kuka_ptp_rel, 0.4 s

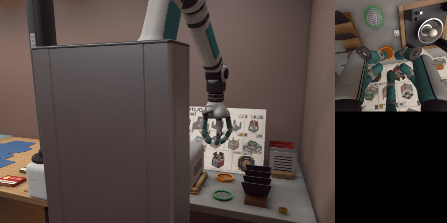R joints 11 12 125 1 42 -38, 471 -79 984, 1 1 -100, 90 44 1, 35, tips 0 -25 146, 24 -8 146, 15 20 147, -15 20 146, -24 -8 146. Torso joints 703. Base. Camera -492 -257 1262, 92 35 -17, 36 -93 -1

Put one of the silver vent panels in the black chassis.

PTP_REL {A1 10.32, A2 9.47, A3 -12.11, A4 -0.27, A5 2.73, A6 -1.32}
GRIP(34.7)
